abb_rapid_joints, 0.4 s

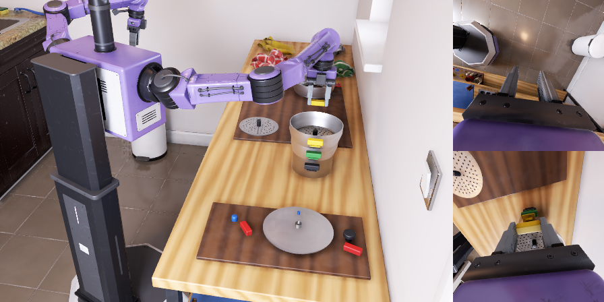R joints 125 75 60 78 57 119 -63, 491 -543 206, -1 0 -100, 40 -92 0, 47. L joints 118 57 70 90 -34 -129 15, 519 363 232, -8 15 -98, 87 50 1, 40. Torso joints 734. Base. Camera -863 -1092 871, 70 48 -52, 57 -82 0
T_ROB_R: MoveAbsJ [125.4,74.9,59.9,77.8,57.2,119.2,-63.1], vmax, fine, tool0;
T_ROB_R: g_MoveTo 47.3;
T_ROB_L: MoveAbsJ [118.1,57.2,70.0,89.6,-34.5,-128.6,15.5], vmax, fine, tool0;
T_ROB_L: g_MoveTo 40.3;
Set_torso [734.2];
Set_base [0.0,0.0,0.0];

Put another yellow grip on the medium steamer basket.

T_ROB_R: MoveAbsJ [124.8,75.5,59.9,78.4,57.5,118.0,-62.4], vmax, fine, tool0;
T_ROB_R: g_MoveTo 37.3;
